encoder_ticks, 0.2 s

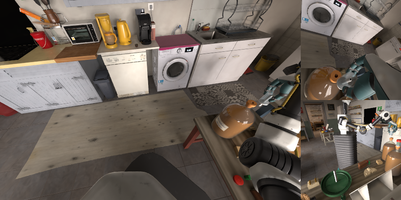R joints 64 -3 72 6 -97 -10, 674 -179 405, -1 1 -100, 97 25 0, 30, tips 15 22 124, 24 67 126, 7 68 125, -10 42 56, -22 42 51. Torso joints 327. Base. Camera 79 48 764, 50 43 -75, 63 -78 -3
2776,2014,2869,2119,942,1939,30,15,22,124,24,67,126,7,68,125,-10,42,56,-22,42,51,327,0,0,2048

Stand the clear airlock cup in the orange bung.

2810,1990,2800,2099,980,1946,16,16,39,120,23,59,124,6,59,122,-10,42,56,-21,41,51,327,0,0,2048
